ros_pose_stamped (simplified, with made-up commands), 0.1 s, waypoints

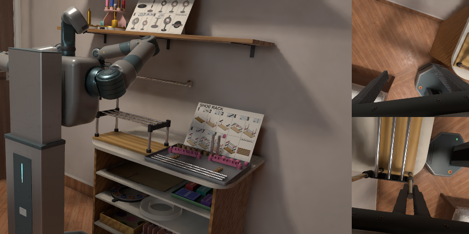R 448 187 257, 0 0 -100, -100 5 0, 15. L 420 482 259, 0 0 -100, 39 -92 0, 128. Base. Camera -956 -1132 602, 85 47 -22, 50 -86 8
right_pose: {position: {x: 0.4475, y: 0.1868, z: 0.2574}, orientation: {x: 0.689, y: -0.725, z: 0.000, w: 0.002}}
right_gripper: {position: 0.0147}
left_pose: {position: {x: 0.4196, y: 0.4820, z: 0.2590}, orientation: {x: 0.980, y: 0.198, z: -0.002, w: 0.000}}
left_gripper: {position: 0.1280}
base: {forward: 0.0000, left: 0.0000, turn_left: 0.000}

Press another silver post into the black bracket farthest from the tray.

right_pose: {position: {x: 0.4474, y: 0.1862, z: 0.2650}, orientation: {x: 0.689, y: -0.725, z: 0.002, w: 0.001}}
right_gripper: {position: 0.0000}
left_pose: {position: {x: 0.4189, y: 0.4814, z: 0.2602}, orientation: {x: 0.980, y: 0.198, z: -0.001, w: 0.000}}
base: {forward: 0.0001, left: -0.0001, turn_left: 0.000}
